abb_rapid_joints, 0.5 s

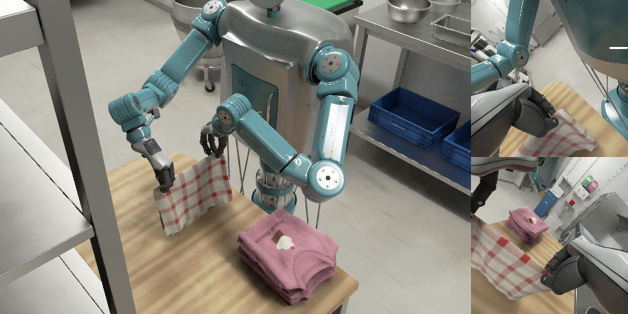R joints 62 -1 -39 70 63 -87 -43, 512 59 990, 0 4 -100, 0 100 4, 1, tips 16 42 122, 20 58 125, 3 58 125. L joints 53 33 -52 129 74 -85 -10, 324 52 990, 0 5 -100, 0 100 5, 0, tips 17 -42 122, 21 -57 124, 4 -56 124. Torso joints 335. Base. Camera 1019 901 1848, -53 -58 -62, -74 67 0
T_ROB_R: MoveAbsJ [62.2,-1.4,-39.1,69.7,63.1,-86.8,-42.9], vmax, fine, tool0;
T_ROB_R: g_MoveTo 1.0;
T_ROB_R: Set_thumb [16.1,41.8,122.3];
T_ROB_R: Set_index [19.6,58.0,124.8];
T_ROB_R: Set_middle [3.4,57.5,124.7];
T_ROB_L: MoveAbsJ [52.8,33.0,-52.0,129.4,73.5,-85.3,-10.4], vmax, fine, tool0;
T_ROB_L: g_MoveTo 0.0;
T_ROB_L: Set_thumb [16.7,-42.1,122.3];
T_ROB_L: Set_index [21.2,-57.2,124.5];
T_ROB_L: Set_middle [4.1,-56.4,123.5];
Set_torso [334.8];
Set_base [0.0,0.0,0.0];

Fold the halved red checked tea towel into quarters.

T_ROB_R: MoveAbsJ [63.1,-1.9,-39.0,69.6,63.3,-87.3,-42.2], vmax, fine, tool0;
T_ROB_R: g_MoveTo 0.0;
T_ROB_R: Set_thumb [18.5,62.1,113.0];
T_ROB_R: Set_index [19.7,41.9,117.9];
T_ROB_R: Set_middle [4.1,50.2,121.5];
T_ROB_L: MoveAbsJ [54.1,33.0,-51.5,129.8,74.9,-86.7,-9.5], vmax, fine, tool0;
T_ROB_L: Set_thumb [18.4,-62.1,113.0];
T_ROB_L: Set_index [20.1,-43.0,118.6];
T_ROB_L: Set_middle [4.4,-50.7,120.9];
